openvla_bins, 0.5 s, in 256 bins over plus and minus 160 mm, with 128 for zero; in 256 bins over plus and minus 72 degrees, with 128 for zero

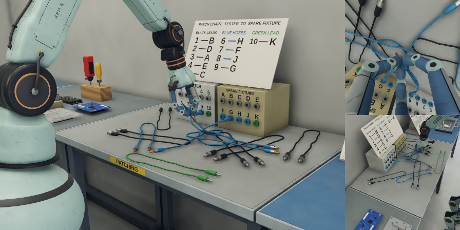R 58 -12 1192, 28 92 29, -65 -4 76, 8, tips 0 -12 147, 11 3 144, -11 3 144. Base. Camera 415, -4 -96 -26

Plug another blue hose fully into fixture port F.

142 127 152 133 88 93 0 128 128 128 128 128 128 128 128 128 128 128 128
